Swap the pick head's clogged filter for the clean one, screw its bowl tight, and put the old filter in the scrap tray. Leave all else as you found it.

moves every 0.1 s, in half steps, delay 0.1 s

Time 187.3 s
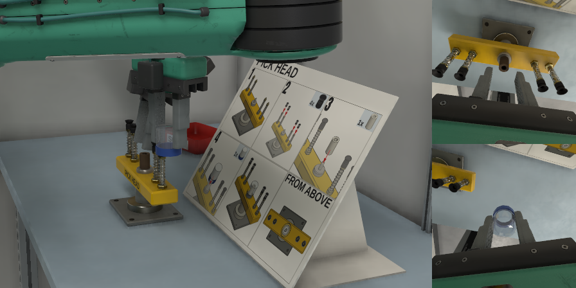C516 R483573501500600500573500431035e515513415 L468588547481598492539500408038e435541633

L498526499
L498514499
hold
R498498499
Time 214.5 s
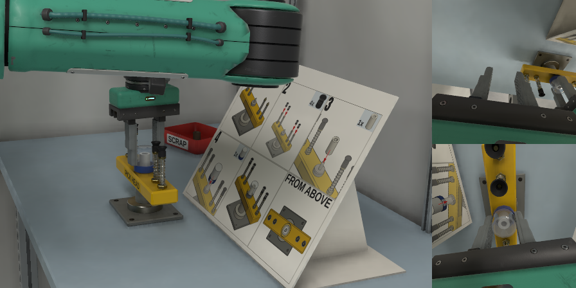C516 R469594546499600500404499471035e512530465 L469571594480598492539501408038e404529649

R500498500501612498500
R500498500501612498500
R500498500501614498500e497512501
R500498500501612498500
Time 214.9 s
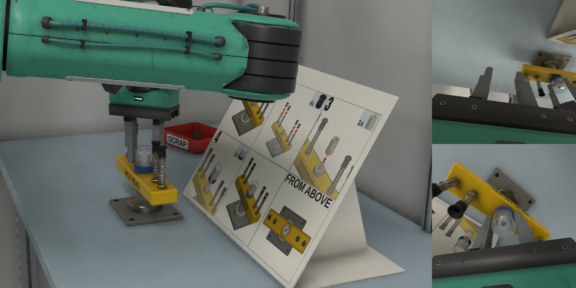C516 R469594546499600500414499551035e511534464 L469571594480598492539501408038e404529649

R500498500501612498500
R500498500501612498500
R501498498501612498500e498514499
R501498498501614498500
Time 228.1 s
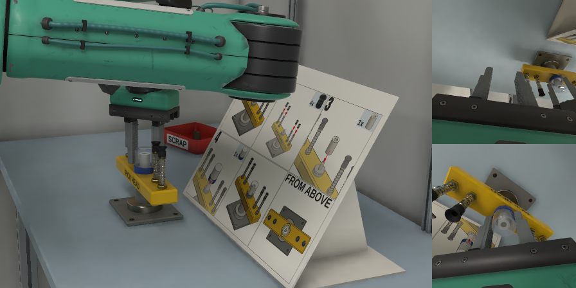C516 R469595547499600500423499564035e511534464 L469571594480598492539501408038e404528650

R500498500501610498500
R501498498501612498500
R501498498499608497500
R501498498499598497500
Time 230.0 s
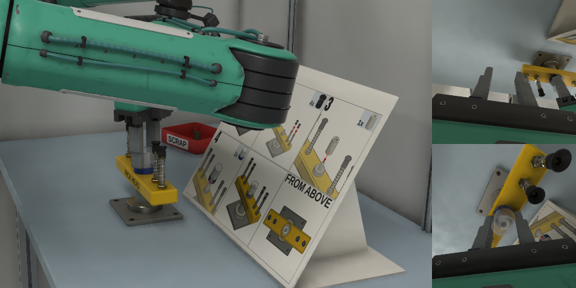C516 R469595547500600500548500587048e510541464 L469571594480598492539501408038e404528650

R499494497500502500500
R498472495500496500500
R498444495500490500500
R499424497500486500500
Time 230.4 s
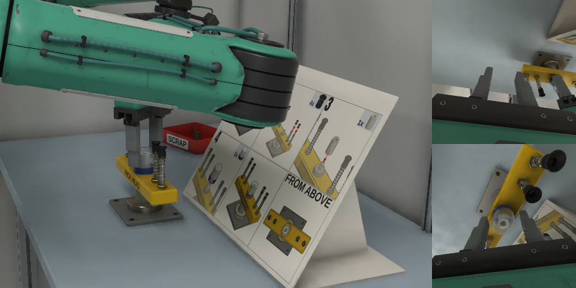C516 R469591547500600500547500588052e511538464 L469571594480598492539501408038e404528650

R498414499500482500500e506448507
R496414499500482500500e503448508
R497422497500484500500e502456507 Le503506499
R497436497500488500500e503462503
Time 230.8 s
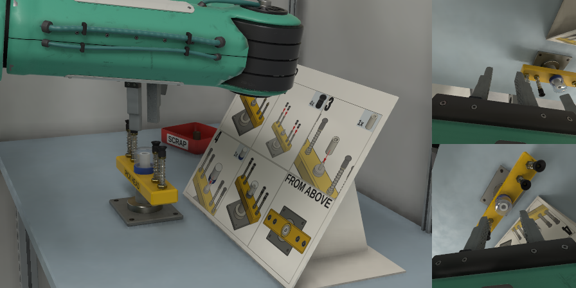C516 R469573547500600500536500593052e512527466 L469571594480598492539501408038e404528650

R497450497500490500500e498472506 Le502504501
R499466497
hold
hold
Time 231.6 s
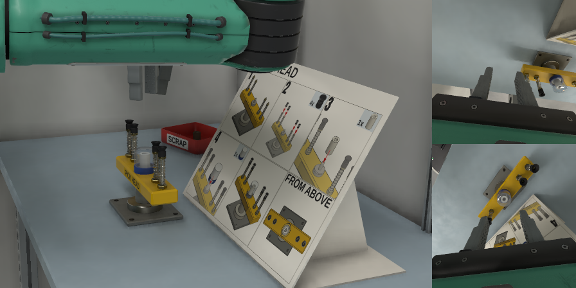C516 R469565547500600500531500595052e512523466 L469571594480598492539501408038e404528649

hold
hold
hold
hold
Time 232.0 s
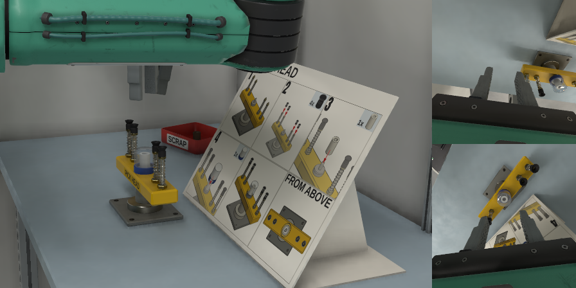C516 R469565547500600500531500595052e512523466 L469571594480598492539501408038e404528649

done
